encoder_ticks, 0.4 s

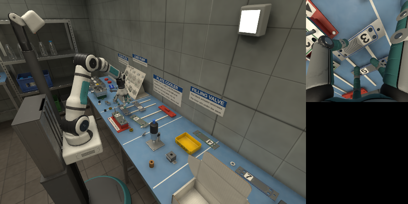R joints -44 25 101 0 53 37, 443 375 93, 0 0 -100, 99 14 0, 73, tips 0 -45 146, 113 -37 129, 26 36 146, -27 36 147, -111 -36 131. Torso joints 644. Base. Camera 153 -788 786, 39 77 -51, 89 -46 0
1543,2334,3201,2046,2656,2465,73,0,-45,146,113,-37,129,26,36,146,-27,36,147,-111,-36,131,644,0,0,2048

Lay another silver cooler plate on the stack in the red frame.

1547,2357,3207,2046,2626,2461,74,0,-44,147,113,-36,129,26,36,146,-26,36,147,-113,-36,129,644,0,0,2048
